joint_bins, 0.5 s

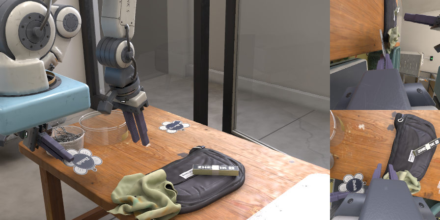R joints -8 46 146 -1 -29 1, 582 -139 561, 28 5 -96, 15 -99 -1, 20. L joints 5 97 137 -66 -84 37, 441 -24 515, 22 -89 -39, 9 -38 92, 2. Torso joints 481. Camera -44 -890 1018, 64 68 -36, 72 -69 -2

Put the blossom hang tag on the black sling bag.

128 128 128 128 128 128 64 128 128 128 128 128 128 0 128
